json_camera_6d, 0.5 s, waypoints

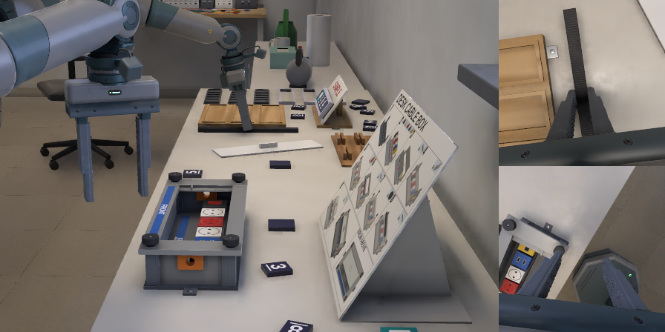R -199 35 1157, -1 96 28, -94 9 -33, 70. L -7 -118 2227, 21 94 27, -1 28 -96, 20. Base. Camera 533, 0 -96 -28
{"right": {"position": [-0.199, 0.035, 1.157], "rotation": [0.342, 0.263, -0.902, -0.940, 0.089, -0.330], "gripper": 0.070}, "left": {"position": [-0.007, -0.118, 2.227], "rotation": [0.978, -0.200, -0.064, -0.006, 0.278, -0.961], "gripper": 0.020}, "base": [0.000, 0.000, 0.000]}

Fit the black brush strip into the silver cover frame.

{"right": {"position": [-0.199, 0.035, 1.157], "rotation": [0.342, 0.264, -0.902, -0.940, 0.090, -0.330], "gripper": 0.070}, "left": {"position": [-0.009, -0.152, 2.198], "rotation": [0.975, -0.189, -0.116, -0.059, 0.281, -0.958], "gripper": 0.000}, "base": [0.000, 0.000, 0.000]}
